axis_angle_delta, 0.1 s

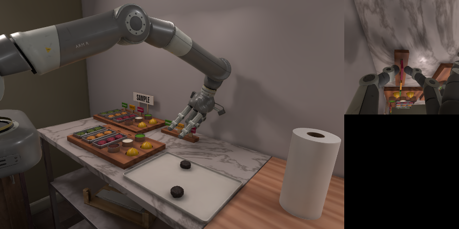R 761 25 59, -11 33 -94, -98 -18 5, 11, tips 0 -18 176, 30 125 157, 0 17 178, -30 121 160. Base. Camera 85 -621 392, 63 73 -28, 76 -65 3

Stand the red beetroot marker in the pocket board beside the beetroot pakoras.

position: 0.0 0.0 0.0; gripper: 0.1; thumb: 0.0 0.6 0.0; index: 0.0 0.0 0.0; middle: 0.0 -0.6 0.0; ring: 0.0 0.4 -0.4
base: 0.0 0.0 0.0
